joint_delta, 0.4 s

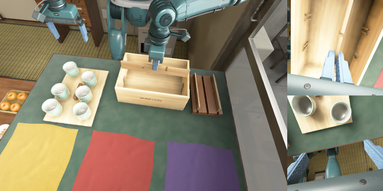R joints 88 58 -101 126 -98 80 -112, 357 -216 928, 0 0 -100, 0 -100 0, 110. L joints 81 37 -96 104 -100 80 -24, 436 136 894, 1 0 -100, 100 -3 1, 5. Torso joints 424. Base. Camera 847 132 1342, -52 -5 -85, -12 99 2

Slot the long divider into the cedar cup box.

L490498493499487494509495
